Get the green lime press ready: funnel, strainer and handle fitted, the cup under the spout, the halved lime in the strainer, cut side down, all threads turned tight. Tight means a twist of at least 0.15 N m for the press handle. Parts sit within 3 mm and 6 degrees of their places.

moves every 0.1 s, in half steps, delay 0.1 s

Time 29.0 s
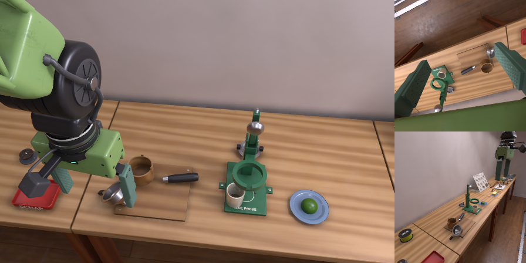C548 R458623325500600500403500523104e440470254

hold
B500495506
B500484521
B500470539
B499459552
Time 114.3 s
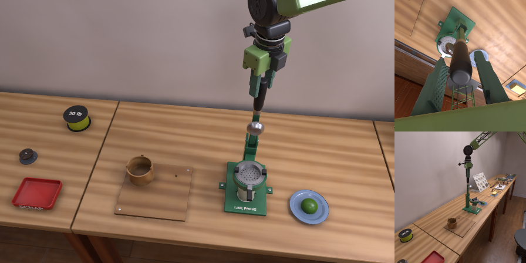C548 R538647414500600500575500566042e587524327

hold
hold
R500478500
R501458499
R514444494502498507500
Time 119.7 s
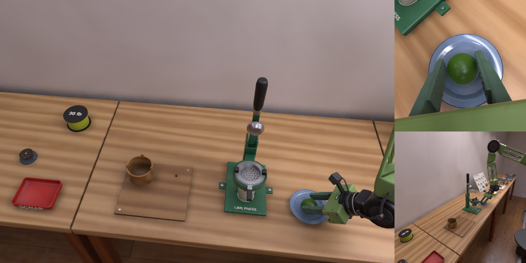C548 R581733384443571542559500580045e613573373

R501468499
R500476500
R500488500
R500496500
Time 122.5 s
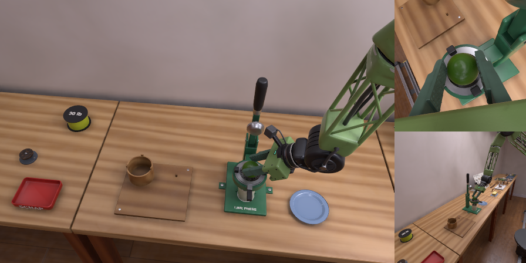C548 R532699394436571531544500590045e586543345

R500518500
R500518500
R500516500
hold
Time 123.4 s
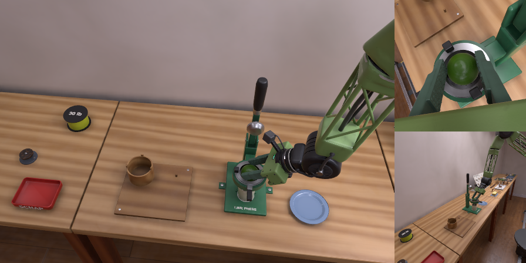C548 R532703394436570531544499590045e585546347

hold
hold
hold
hold
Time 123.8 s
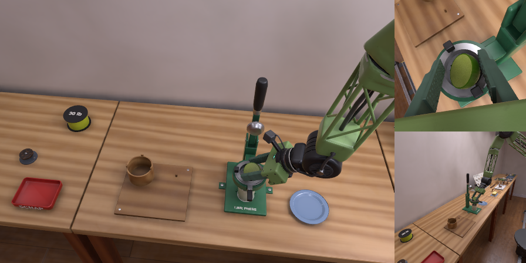C548 R532702393436570531544500590052e585546347

hold
hold
R500500500
R500482500
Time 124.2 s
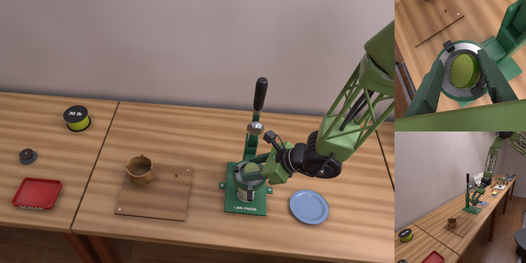C548 R532702393436570531544500590053e586546347

R500462500
R503456497504496499500
R504464499508490497500
R504476499514480497500
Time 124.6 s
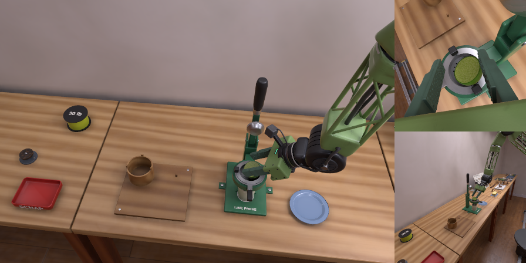C548 R533695393436570531542497591053e587541344

R503486497520474497500
R501492499523472497500
R500492497524470495500
R501492496525470497500
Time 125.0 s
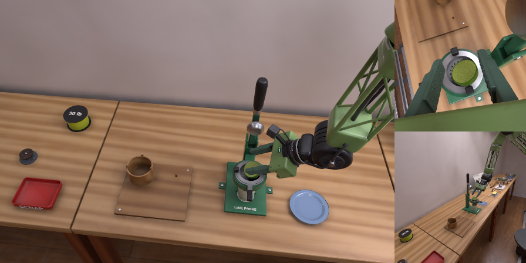C548 R533692393432568529523482596053e590539344

R503492497524472498500
R503492497524472498500
R503492497525472497500
R503494497525472497500
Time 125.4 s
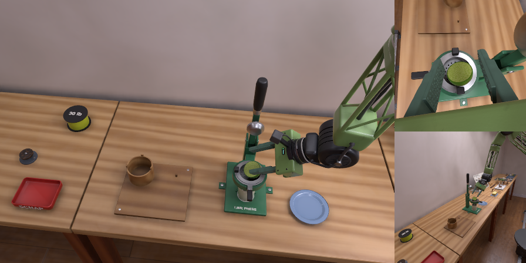C548 R534690392428564526502464593053e592539345

R503494497524472498500
R503492497524472498500
R504492496525472497500
R504492496527474498500
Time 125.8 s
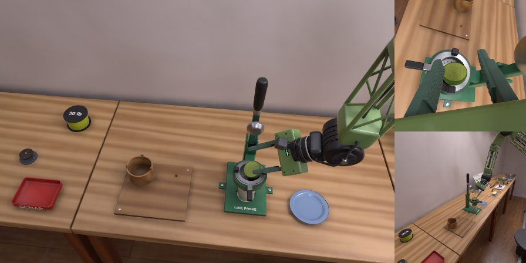C548 R534689391424561522482447583053e595539346

R504492496525474500500
R504494499525474500500
R504494499527474498500
R506494497527474498500
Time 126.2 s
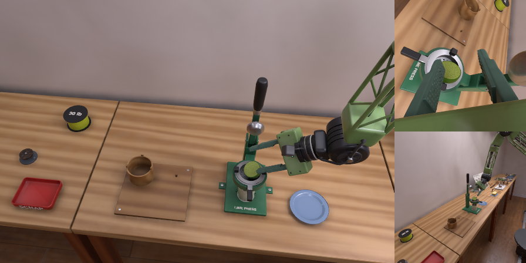C548 R535687390420557518465431563053e598540348

R506494497525474500500
R506494497527474501500
R506496497528474500500
R506496497528474500500
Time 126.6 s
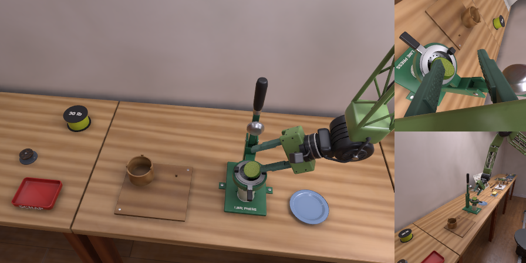C548 R537686390417554514454420539053e601541350

R507496498528474500500
R508496500527476501500
R508496500527476501500
R507498501528474500500
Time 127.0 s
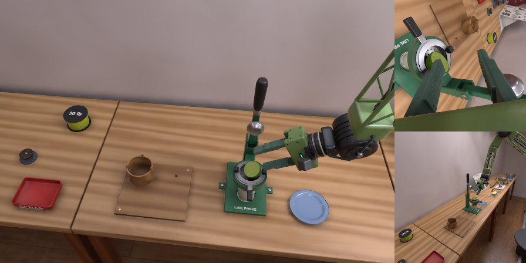C548 R538685389415552510450415516053e603542351

R507500501528474500500
R507502501527476501500
R506504503528476502500
R506504503528476502500
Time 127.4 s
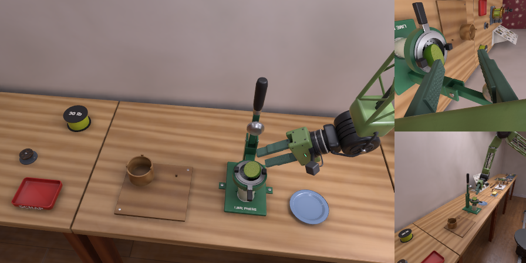C548 R540685390413550504450415484053e605544353

R504506501528476502500
R503506503528476502500
R503506503528476502505
R503504503528476502500
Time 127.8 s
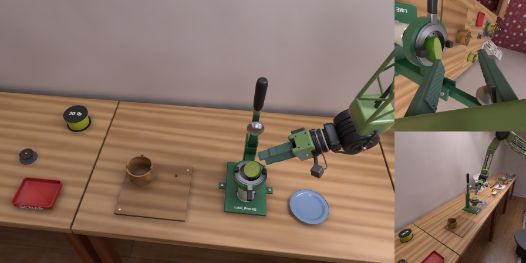C548 R540686390412548499456419460053e606546355

R503504503528476502500
R503506503528476502500
R503508503528476502500
R503508503528476502500
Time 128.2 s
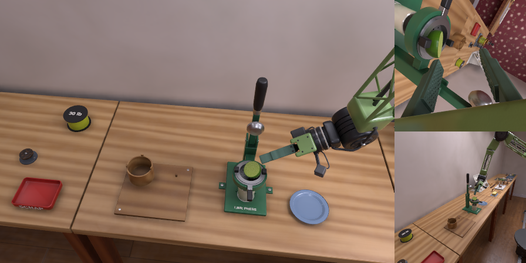C548 R541687391412547493467430436058e608548357

R501506504528476502500
R503506503528476502500
R503506503528476502500
R503506503528476505500
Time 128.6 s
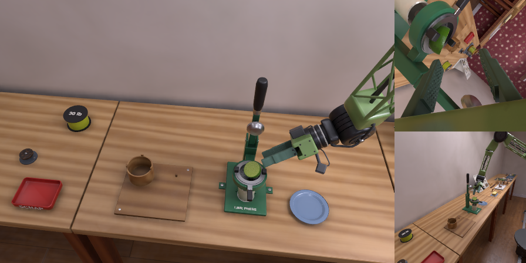C548 R542689392413548487484448416058e608551359

R501506501528476505500
R501508501527476504500
R501508504527476504500
R503508503528476505500
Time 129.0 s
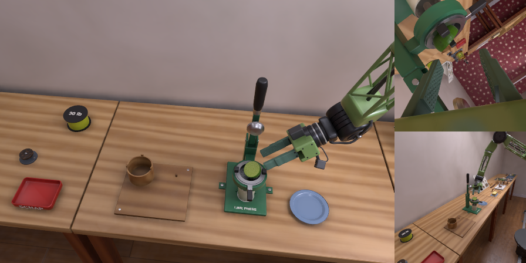C548 R542691392415548481502467406058e608554361

R503508503528476505500
R500508503527476507500
R501508501526476505500
R503506503523478505500
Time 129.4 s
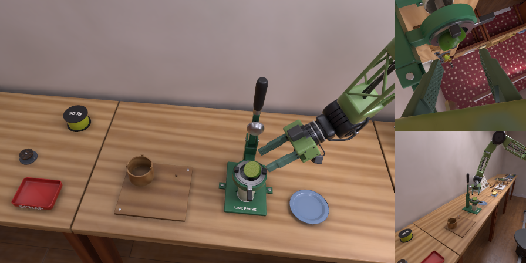C548 R542693393416549475521487403058e608556362

R503504503520482505500
R501506501516486504500
R500502500510492501500
R500500500
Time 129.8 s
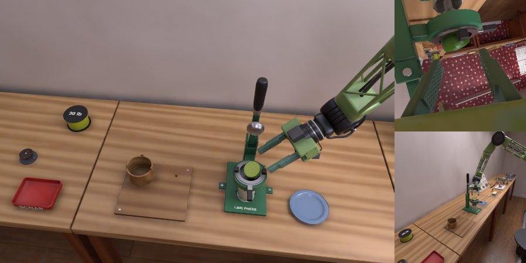C548 R543693393418550472531499405058e608557363

hold
hold
hold
R490508499499502504500
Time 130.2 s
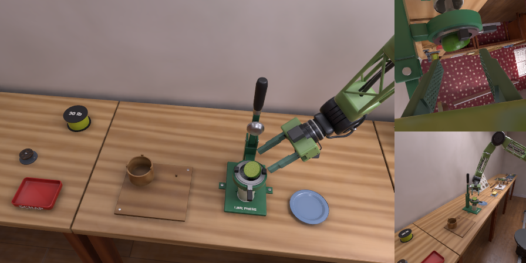C548 R543693393418550472532500405058e608557363

R480516497497506509500
R475522498497510511500
R473520496499510510500
R476520496499508507500
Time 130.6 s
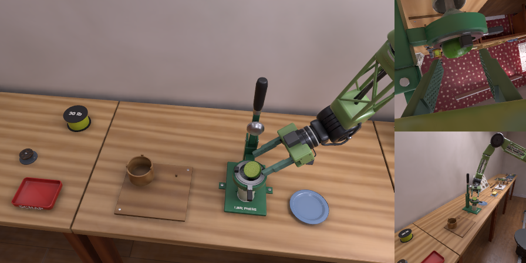C548 R538697393413544477526500404058e605563365

R479518496
R482514496499502501500
R486508495
R493506499
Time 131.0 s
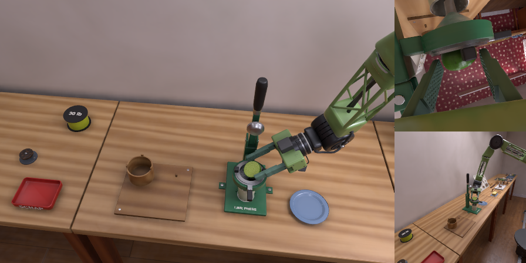C548 R534701391412542478524500403058e602566366

R499502501
hold
R500500500500500500493
hold
hold
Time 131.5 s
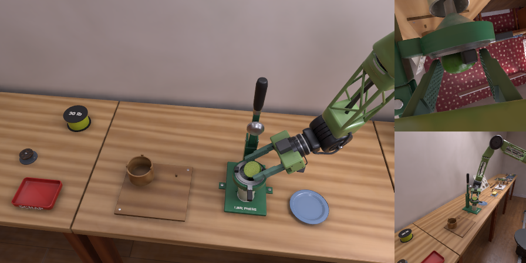C548 R534701392412542478524500403058e602566366

hold
R500500500500500500495
hold
R500498500
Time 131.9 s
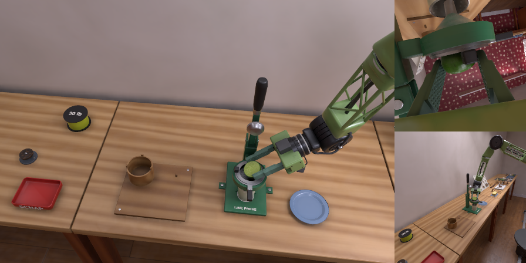C548 R533701392412542478524500403046e602566366

R501490499500500500497
R501480499
R500472500
R499472501
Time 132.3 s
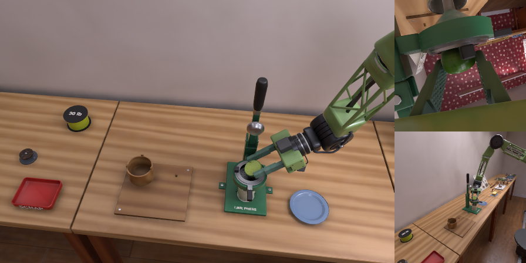C548 R534698391412542478524500403044e602563365

R500478500
R500484500
R500490500
hold
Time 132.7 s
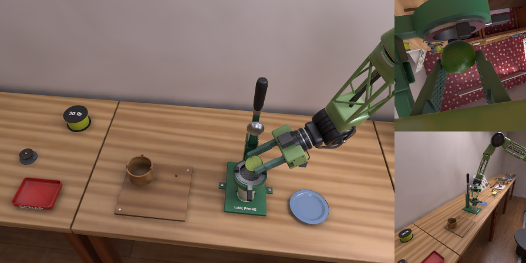C548 R534694392412542478524500403044e603560363

hold
hold
R507494498494504500500
R516488498487510499500
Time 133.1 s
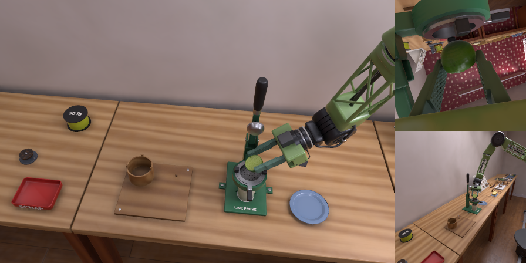C548 R534693391412542478524499403044e603560363

R525484497480516497500
R528482494475520498500
R531484494472522498500
R531484494469524498500
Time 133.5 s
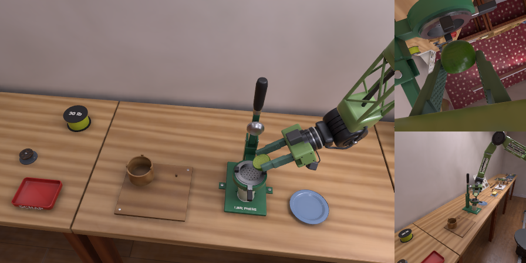C548 R539690391410540483511483402044e607556362

R530486495469522498500
R527488495469522498500
R527494495469522498500
R528496494470522499500
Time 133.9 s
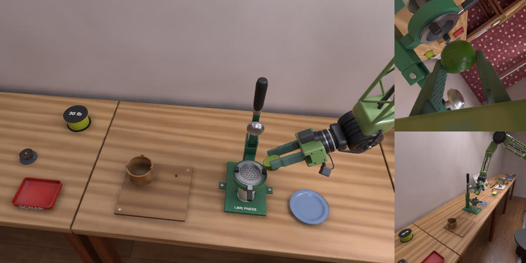C548 R546687389408539490492458410044e613552361

R527498495470522499500
R525500497470522499500
R524504495469522501500
R523508497469520501500
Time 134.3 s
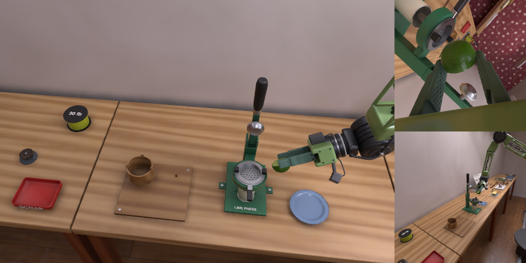C548 R551687388407538497479441422044e616551361

R521512495467520499500
R520514497467522499500
R517516497469522501500
R517516497469520501500
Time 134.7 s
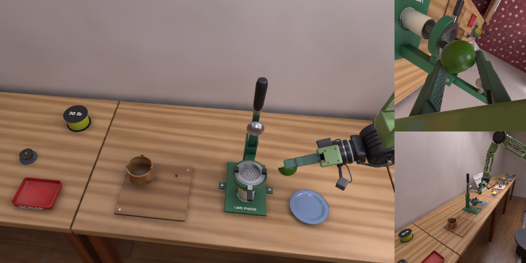C548 R556689388407538503468424443044e619552363

R516516498469520501500
R516516498469520501500
R516518498469522501500
R514518497469522501500
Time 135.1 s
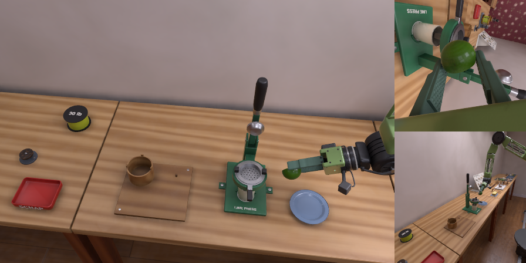C548 R560694387408539509460413472044e621555365

R514516497468520502500
R514516500469520503500
R514518500470522502500
R513518498469522501500
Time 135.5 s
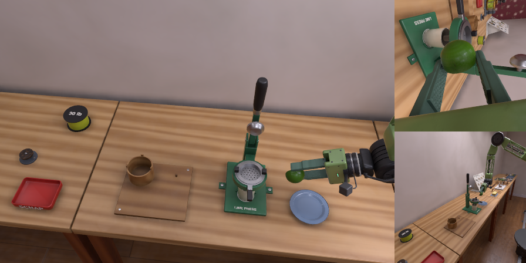C548 R563697387409540513460409496044e622557366

R513518498468522502500
R513518498469522503500
R511518497470522502500
R513516498470522502500
